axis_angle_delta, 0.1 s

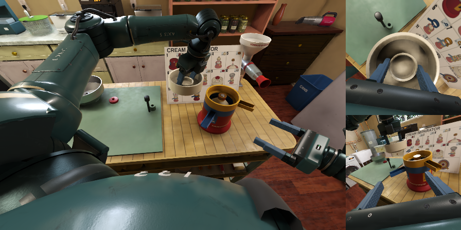R 443 -93 196, 31 93 -17, 95 -32 0, 99. L 519 229 228, 9 28 -96, 95 -32 0, 62. Base. Head 31 48. Camera 97 40 528, 58 34 -74, 51 -86 0

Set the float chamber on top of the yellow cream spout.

right position: 0.0 0.0 0.0; rotation: -0.11 0.41 0.90 0.1
left position: -0.2 -5.1 1.3; rotation: -0.95 0.03 -0.30 0.2; gripper: 5.2
head: -0.1 0.0
